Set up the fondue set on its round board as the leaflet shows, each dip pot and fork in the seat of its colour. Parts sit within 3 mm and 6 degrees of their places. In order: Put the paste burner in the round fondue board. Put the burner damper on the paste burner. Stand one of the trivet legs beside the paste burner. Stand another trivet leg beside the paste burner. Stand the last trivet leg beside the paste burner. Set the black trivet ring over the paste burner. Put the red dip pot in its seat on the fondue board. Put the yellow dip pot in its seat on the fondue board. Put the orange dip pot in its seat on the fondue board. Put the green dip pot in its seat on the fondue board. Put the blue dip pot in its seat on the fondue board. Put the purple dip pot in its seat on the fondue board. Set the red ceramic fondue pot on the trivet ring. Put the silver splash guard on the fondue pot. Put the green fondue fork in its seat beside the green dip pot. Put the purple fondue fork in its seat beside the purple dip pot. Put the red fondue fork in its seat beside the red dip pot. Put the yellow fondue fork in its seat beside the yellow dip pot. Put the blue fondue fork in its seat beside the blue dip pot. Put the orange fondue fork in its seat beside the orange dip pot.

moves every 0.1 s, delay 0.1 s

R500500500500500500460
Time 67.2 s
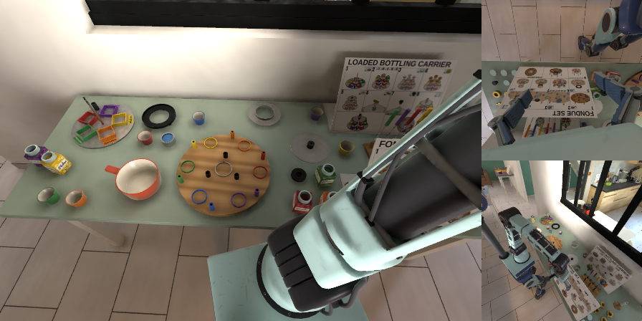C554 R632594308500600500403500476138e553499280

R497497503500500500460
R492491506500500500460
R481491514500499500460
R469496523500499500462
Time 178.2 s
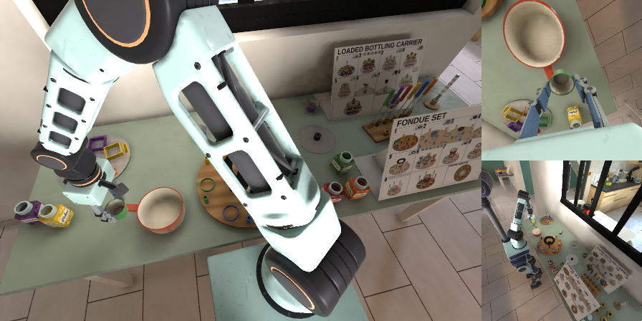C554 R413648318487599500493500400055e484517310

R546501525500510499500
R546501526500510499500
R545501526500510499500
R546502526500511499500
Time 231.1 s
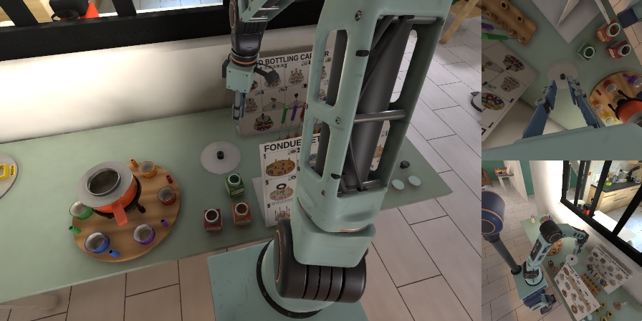C554 R502620382493600498475497403028e528504310

R547499525500497497500
R548500524500497497500
R547501523500496497500
R544501523500497497500
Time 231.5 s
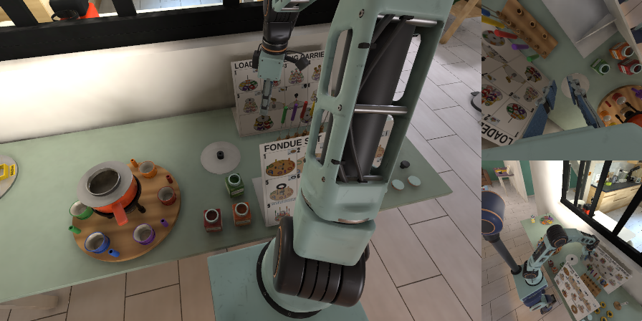C554 R523620392497600497480496402028e534508317

R539502520500498498500
R530503516500499499500
R520505511
R512505506
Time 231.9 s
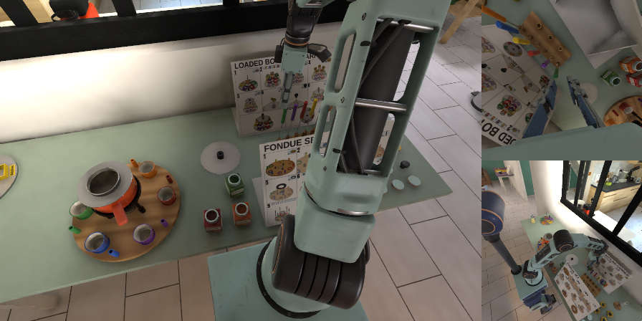C555 R538621400499600496483496402028e539512323

R506503502
hold
hold
hold
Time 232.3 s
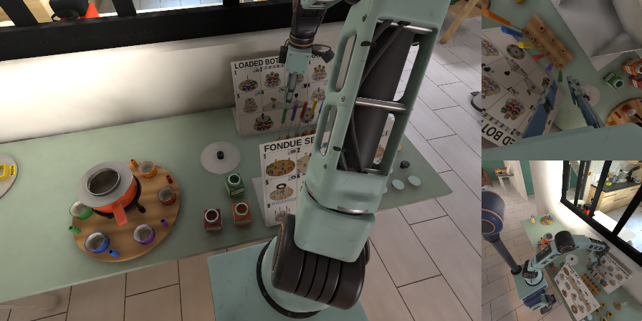C554 R540622401499600497483497402028e541514325

hold
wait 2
R500506502
R500513503
R501518502
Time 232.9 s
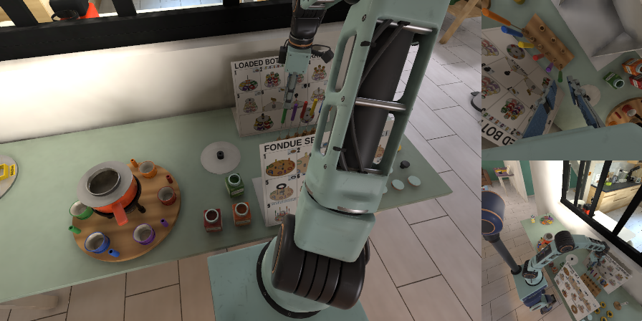C554 R540623402499600497483497402028e541514325

R500519501
R500516500
R500511500
R500505500
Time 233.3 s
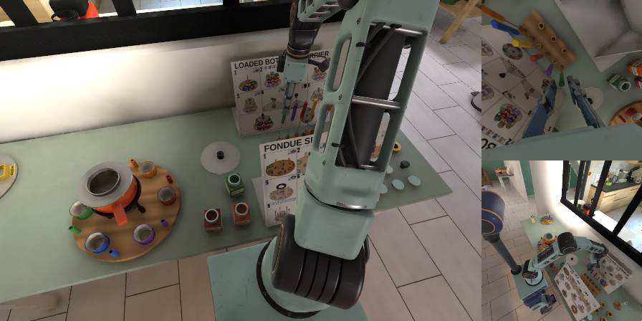C555 R540631402499600497483496402028e542517329

hold
hold
R500500500500500500472
R500500500
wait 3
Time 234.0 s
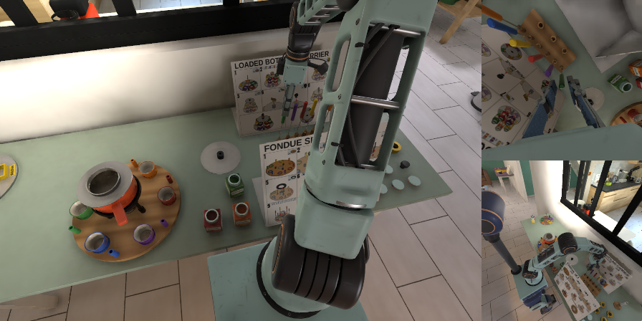C554 R540632402499600497483497402028e541517329

hold
hold
hold
hold
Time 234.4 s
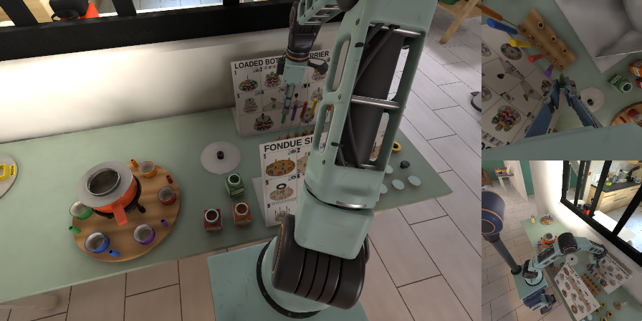C554 R540632402499600497483497402012e541517329

hold
R500496500
R500491500
R500482500
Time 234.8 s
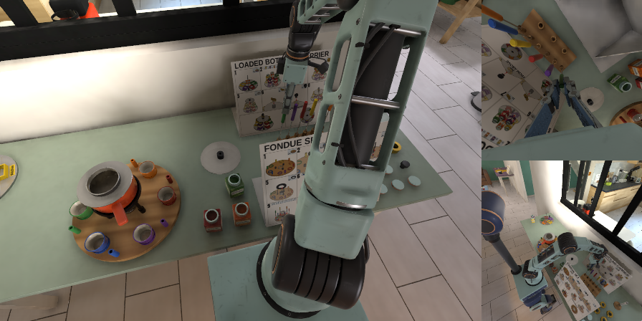C555 R540630402499600497483497402012e541517328

R500472500
R495464497
R487459493
R476460487
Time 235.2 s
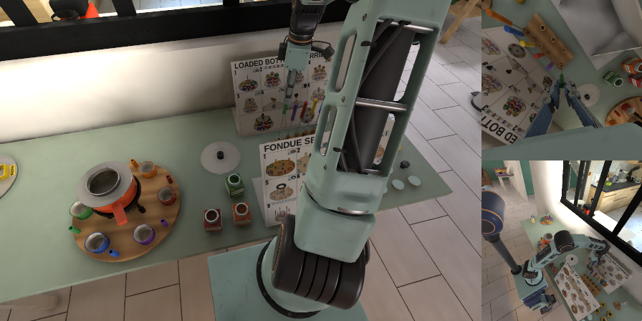C555 R539617401499600497483497402011e540513324

R466467481
R459474477
R455479476
R454483475
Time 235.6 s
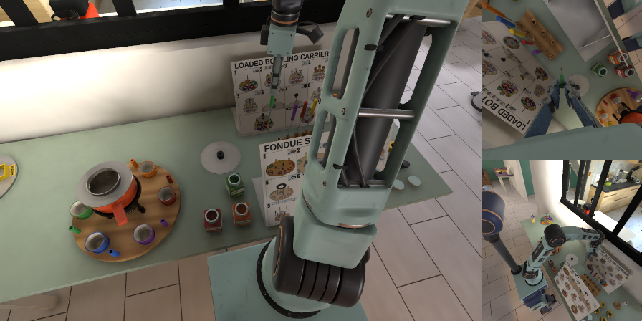C554 R523604393499600497483497402012e534506314

R454487475
R452488474500499500500
R454490474
R454490474
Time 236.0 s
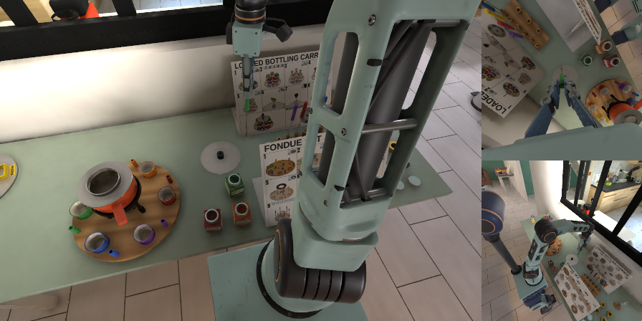C554 R503598382500600498484498401012e528501304

R453490475
R453490475
R453490474
R453490474
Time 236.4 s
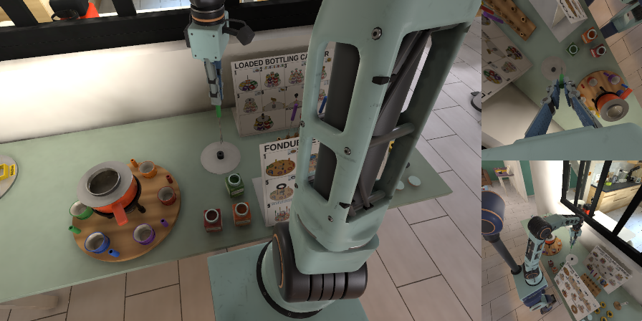C554 R483594370500600498484498401012e523499298

R453490475
R453490475
R453491475
R453491474
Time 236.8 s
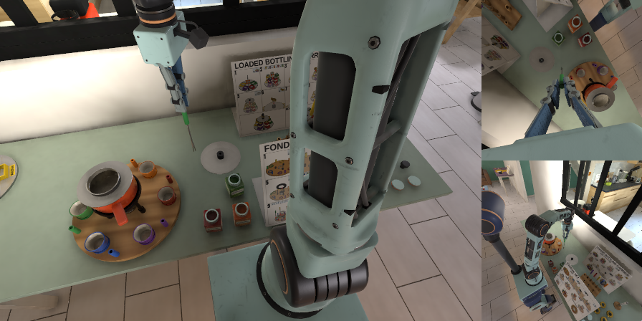C554 R462589359500600497484497401012e519499296

R453490474501500500500
R453490475
R452490474
R453491475e483508511
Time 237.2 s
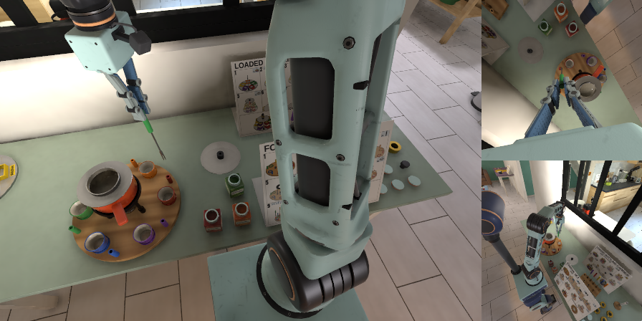C554 R441585348501600499484499401012e513500298

R452490475500499501500
R453490474
R452490473
R453491474
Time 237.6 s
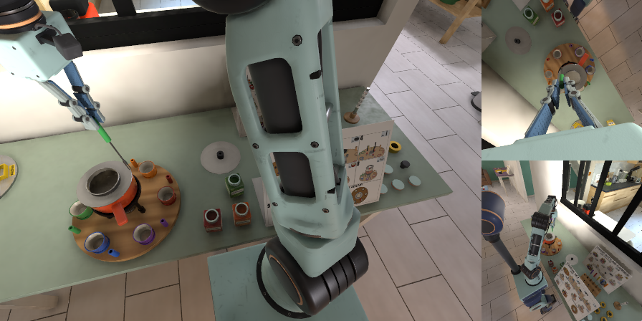C554 R421580336500600498484498401011e503504302

R453491475
R452492475
R451493473
R452498473501499501500
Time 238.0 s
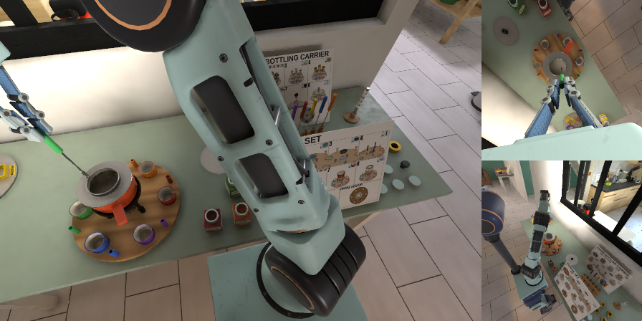C554 R398576323500600498484498401011e483514304

R452504474
R455514476
R458524477
R465534481
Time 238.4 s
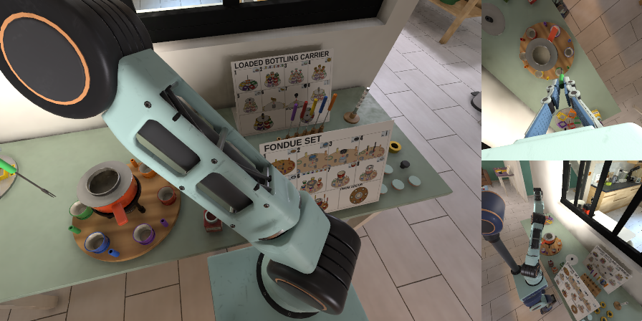C554 R381580314500600499485499401012e468525301

R473544486
R482549492
R490551495
R495548498
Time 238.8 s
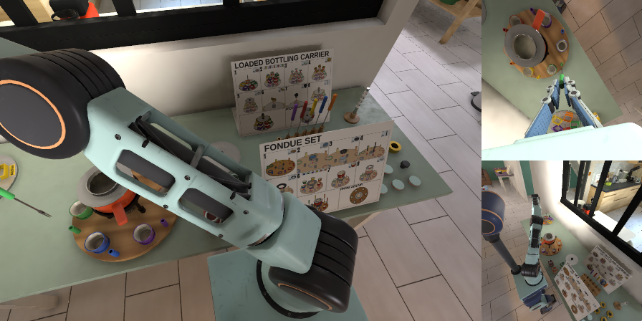C554 R370599308500600499485499401012e457536298

R499541500500500500500
R501531501
R500520501
R501511500
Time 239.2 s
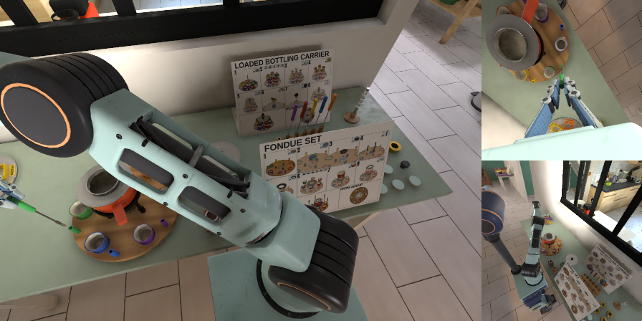C554 R369615308500600499485499401011e457538300

hold
R500500500
hold
hold
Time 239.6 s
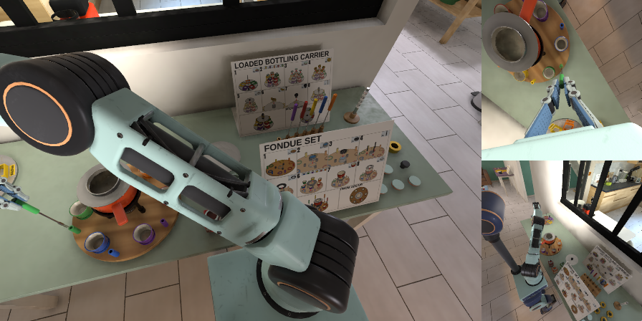C554 R369617308500600499485499401012e457538300

hold
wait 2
R501503501500500501500
R502506502501500502500e506496506
R502507501e504498506
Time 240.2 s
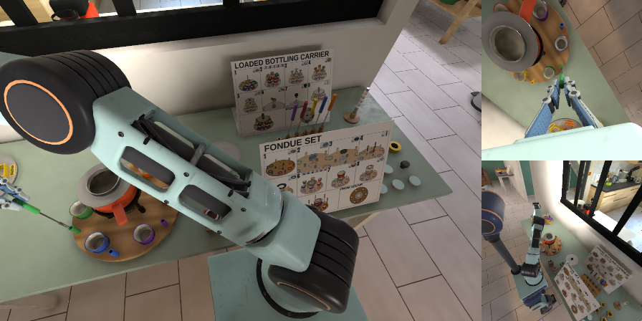C554 R370618308499600499485499401012e457538301

R501506501e501500503
R499506500
R500506500
R500504500
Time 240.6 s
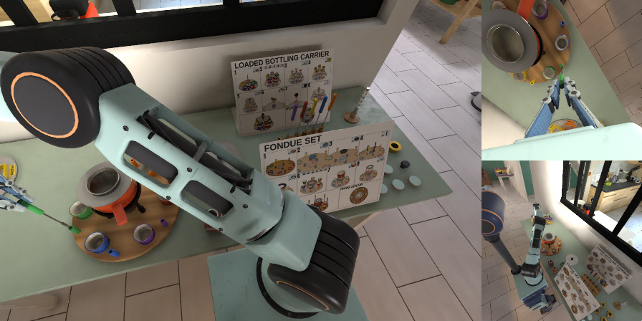C554 R370621308499600500485500401012e458538302

hold
hold
hold
R500506500
R500512500
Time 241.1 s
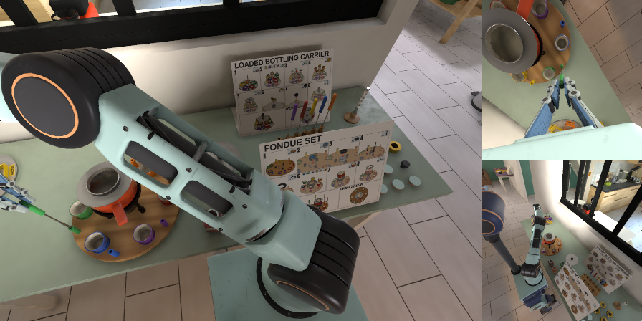C554 R370621308499600500485500401012e458538302

R499517500499500500500
R499518499
R500515499
R500510499
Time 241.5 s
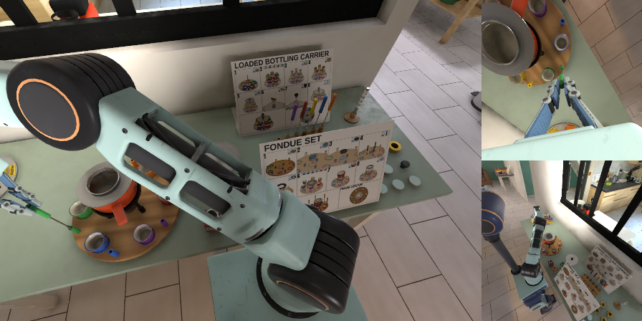C555 R370628308499600499485499401012e457540303

hold
R500504500
hold
R500504500499500500516
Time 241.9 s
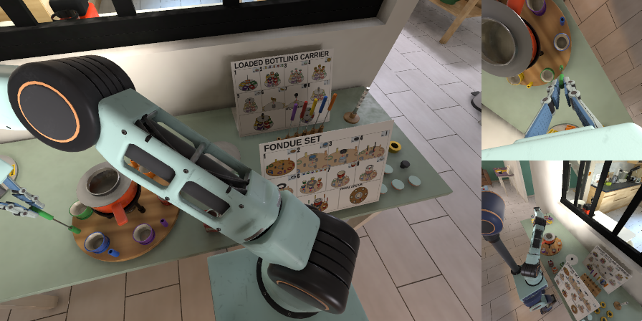C554 R369630308498600499485499401011e456541303

hold
hold
hold
R500498500
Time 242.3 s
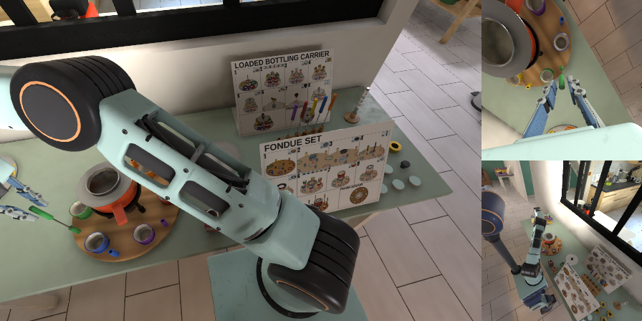C554 R370631308498600499485498401028e456541304

R500495500
R500490500
R500482500
R501475500
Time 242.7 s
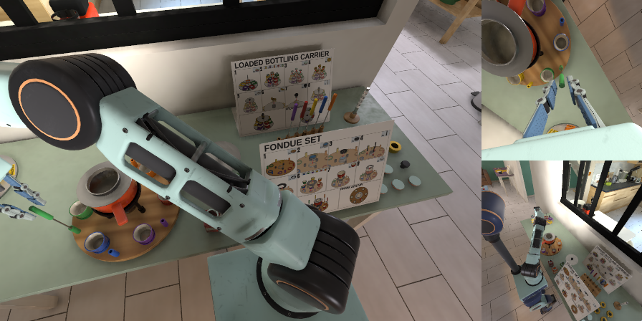C554 R370627308498600499485498401028e457540303

R508467504500502500500
R519465510500504499500
R532471518500509499500
R542480523500514500500
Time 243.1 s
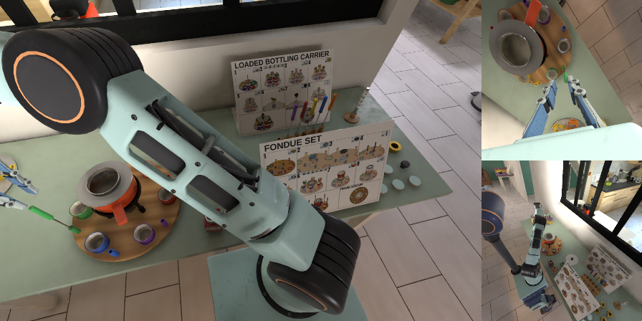C554 R375614311499600499481499402028e461533303

R548488526500517500500
R549493526500518499500
R548498525500519498500
R549501527500520498500
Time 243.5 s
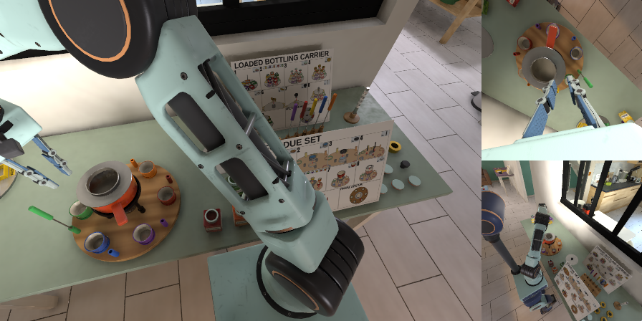C554 R395609322498600500456499410028e478518306

R548502526499519499500
R549503526499519499500
R548503525500518499500
R548503526500519499500
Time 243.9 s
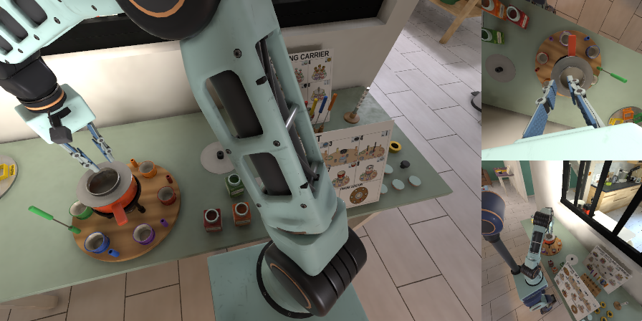C555 R417611333499600500432499426028e492509305

R547503525500519499500
R548503526500519498500
R547502525500518499500
R548503526500519499500
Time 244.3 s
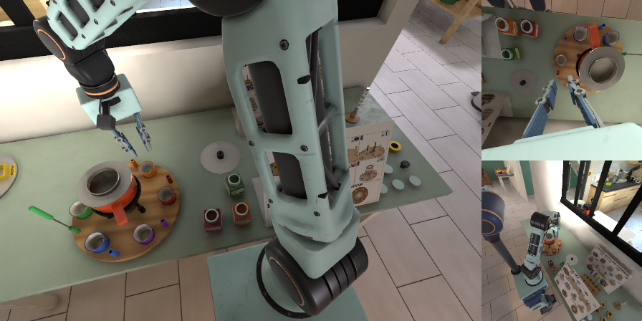C554 R440612346499600500413499451028e505503301

R549503526500519499500
R548503525499519499500
R548503525500519499500
R547503525500519499500
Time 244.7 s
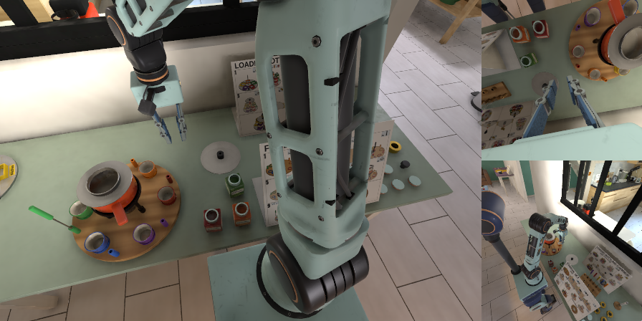C554 R458613356500600499403499475028e511501300

R549503526500519499500
R549503526500519499500
R547503525500519499500
R548503526499519499500
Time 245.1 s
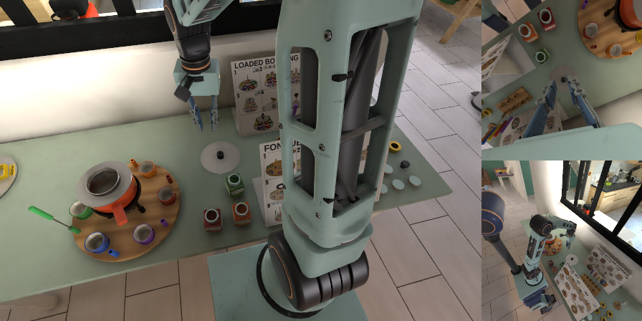C554 R479615367500600499400500504028e516501301

R548503526499519499500
R548503526500519499500
R547503525500519499500e512505514
R548503526500519499500
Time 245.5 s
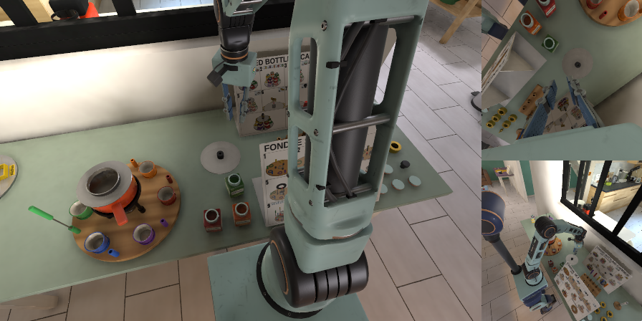C554 R500616378500600497405501532028e520502306

R550504526500519499500
R547503525500518500500
R546503525500518500500
R547504526500519499500
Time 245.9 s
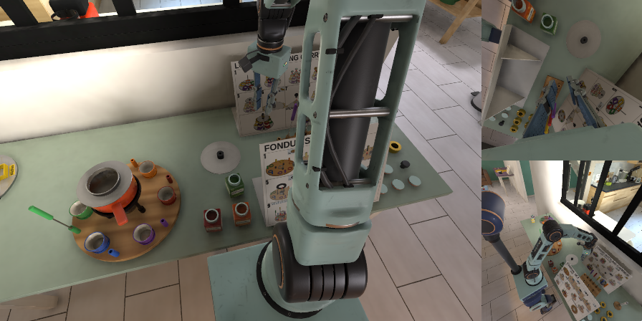C554 R521617390499600497418501557028e525505313

R549505526500517499500
R546506525501514499500
R540506521501509499500
R532506517501505500500
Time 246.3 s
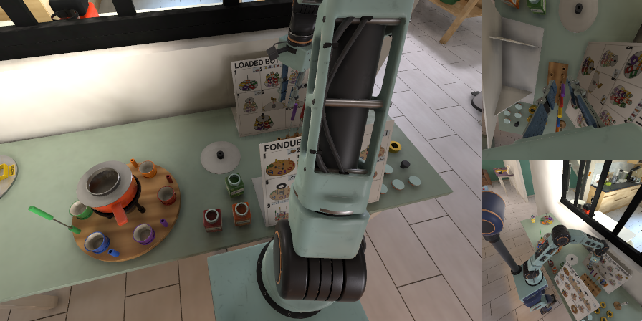C554 R541619401499600496434502575028e530511323

R521506512501502500500
R513506507
R505504503
hold
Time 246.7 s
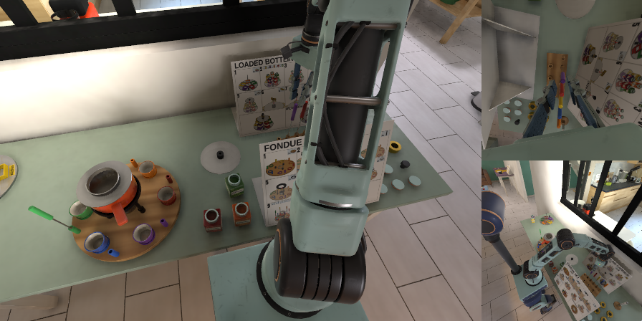C555 R549622405499600497436502577028e534516328

hold
hold
hold
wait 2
R500506501
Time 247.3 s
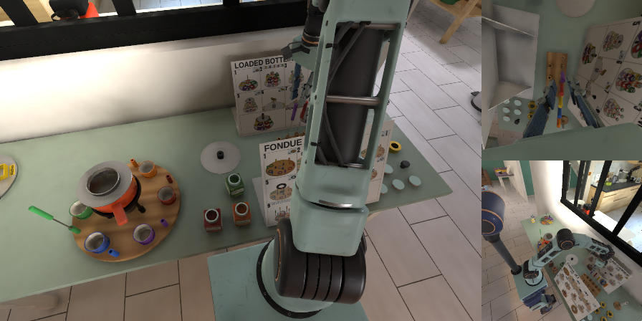C554 R549622405499600497436502577028e534516328

R500512502
R500518501
R500519500
R500515500501500501500
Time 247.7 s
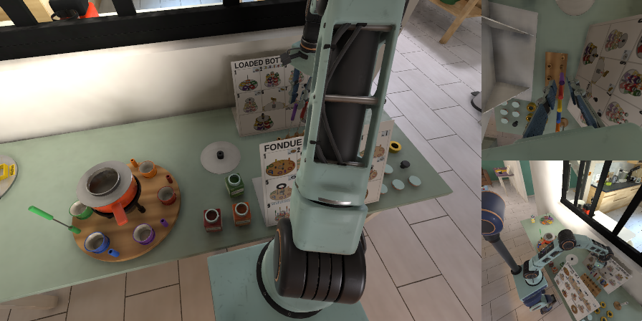C554 R549628406499600497436502577028e535518330

R500510500
R500505500
hold
hold
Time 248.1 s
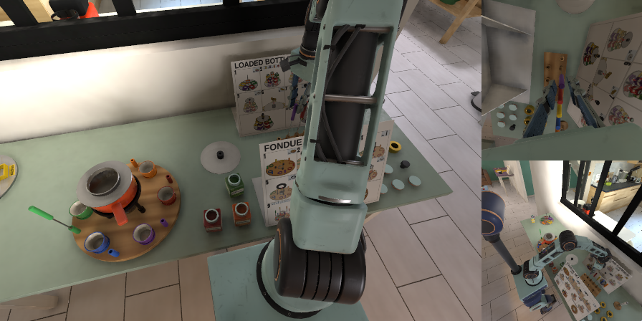C554 R549632406498600498436501577028e535519332

R500500500500500500472
hold
hold
hold
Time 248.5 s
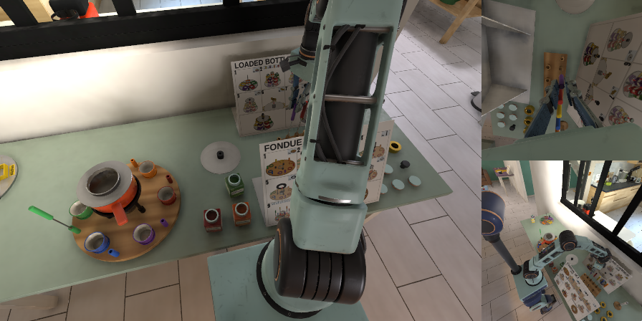C554 R549632406498600498436501577013e535519332

hold
hold
R500499500
R500493500
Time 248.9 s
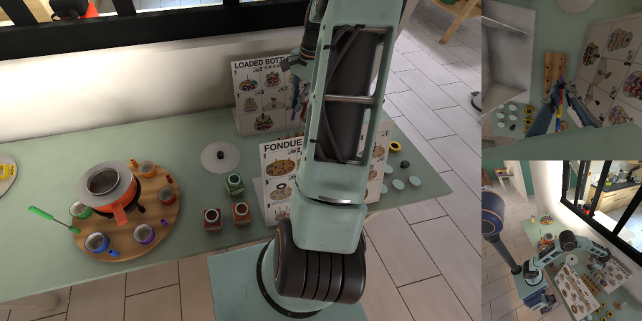C554 R549632406498600498436501577011e535519332

R500486500
R500477500
R499468500
R496458496500497500500
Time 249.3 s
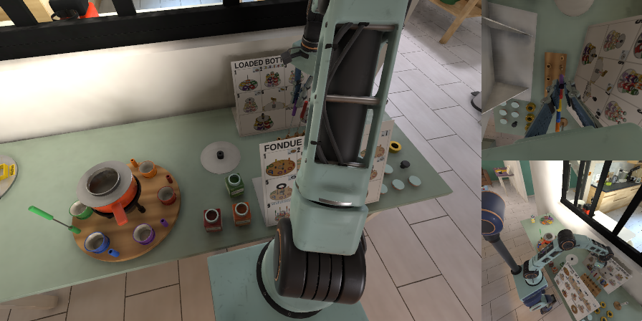C555 R549624406498600498436500577011e535517330

R491453492500492500500
R482457485500487500500
R473466479499483500500
R468478474499482500500
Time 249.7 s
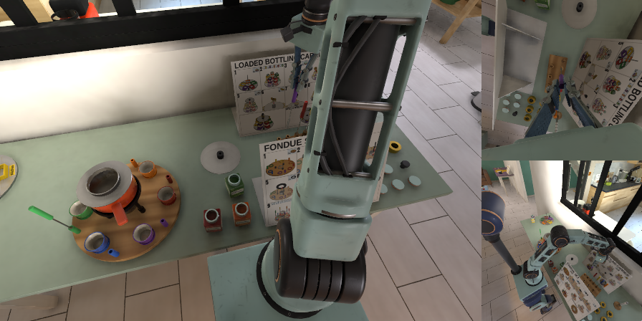C554 R544606401499600499425500567011e533510321

R466486472500481500500
R464493470500481500500
R464498470499482500500
R464502471499482500500
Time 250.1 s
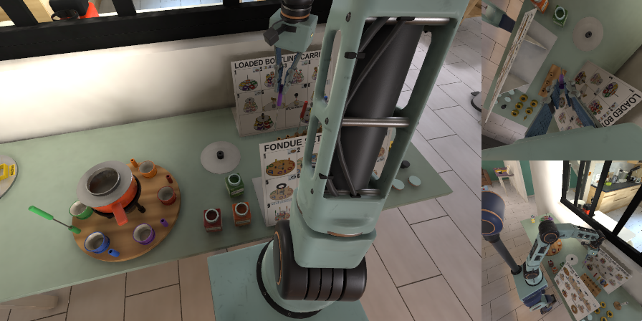C554 R529600389500600499410500543011e529502307

R463504470500481501500
R463505469500481501500
R465505470500482500500
R464506471499481500500
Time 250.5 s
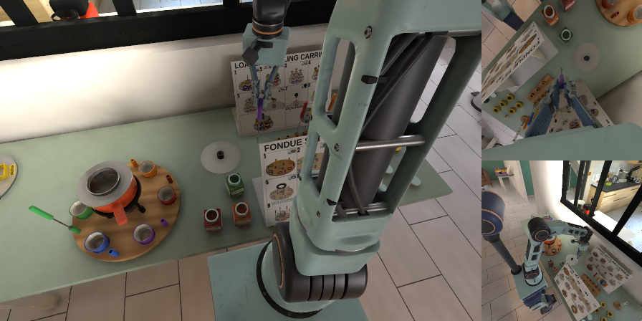C554 R513602375500600499401500516011e526498297

R463506471499481501500
R464506471500481501500
R465505470500482501500
R463505470500481501500
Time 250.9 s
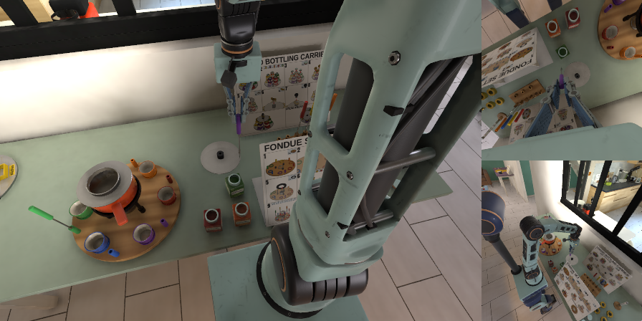C555 R497605362500600500401500487011e524497289

R464506471499481501500
R464506471499482500500
R464506470500482501500
R464506470500481501500
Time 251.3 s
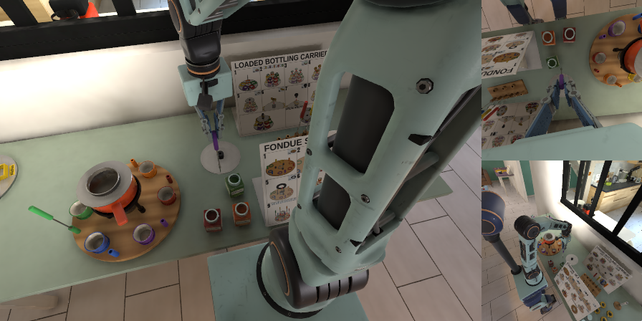C555 R479608348500600500410500457011e522496283

R464505471500481501500
R464506471499481501500
R463506470499481501500
R464506471500482501500
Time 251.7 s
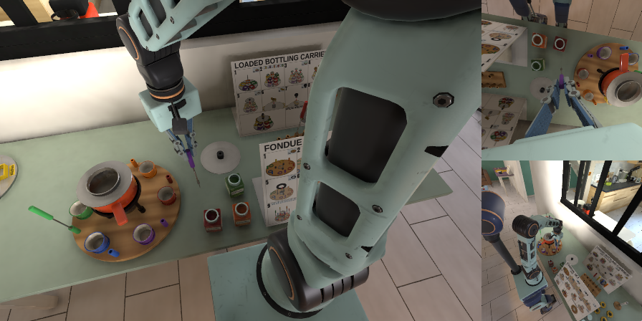C554 R466610336500600499423500436011e520496283

R464507471500482501500
R464508470500482501500
R464508471499484501500
R468508474499489501500
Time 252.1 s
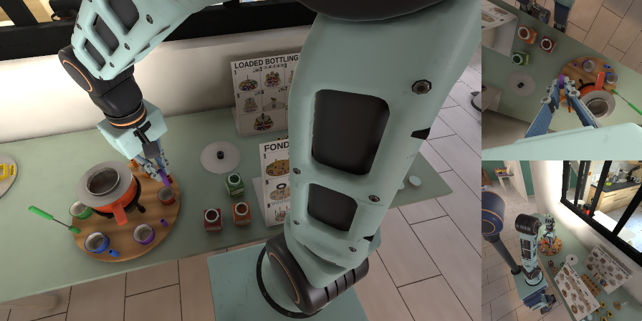C554 R450613323500600500443500418011e516497285

R474509479500493501500
R482508485
R490506491
R495504496
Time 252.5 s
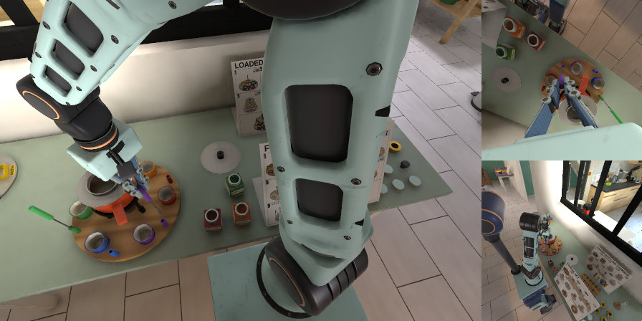C554 R440616315499600500451499413011e510498289

hold
hold
hold
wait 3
R501503498
